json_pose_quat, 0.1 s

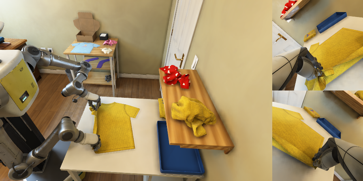R 500 -215 836, 0 0 -100, 100 7 0, 0, tips 17 42 135, 26 53 135, 3 52 135, -11 50 131. L 479 65 875, 0 0 -100, -100 -6 0, 0, tips 17 -43 134, 26 -53 135, 7 -52 135, -11 -51 131. Base. Camera 683 -688 1697, 9 75 -65, 100 -9 4
{"right": {"position": [0.500, -0.215, 0.836], "rotation": [0.001, 0.684, 0.730, 0.003], "gripper": 0.000, "thumb": [0.017, 0.042, 0.135], "index": [0.026, 0.053, 0.135], "middle": [0.003, 0.052, 0.135], "ring": [-0.011, 0.050, 0.131]}, "left": {"position": [0.479, 0.065, 0.875], "rotation": [0.001, -0.729, 0.684, -0.001], "gripper": 0.000, "thumb": [0.017, -0.043, 0.134], "index": [0.026, -0.053, 0.135], "middle": [0.007, -0.052, 0.135], "ring": [-0.011, -0.051, 0.131]}, "base": [0.000, 0.000, 0.000]}

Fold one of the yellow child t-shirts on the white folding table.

{"right": {"position": [0.501, -0.215, 0.837], "thumb": [0.023, 0.084, 0.112], "index": [0.018, 0.030, 0.124], "middle": [0.006, 0.041, 0.129], "ring": [-0.011, 0.051, 0.132]}, "left": {"position": [0.482, 0.065, 0.875], "thumb": [0.023, -0.082, 0.113], "index": [0.018, -0.030, 0.123], "middle": [0.005, -0.040, 0.129], "ring": [-0.011, -0.051, 0.132]}}
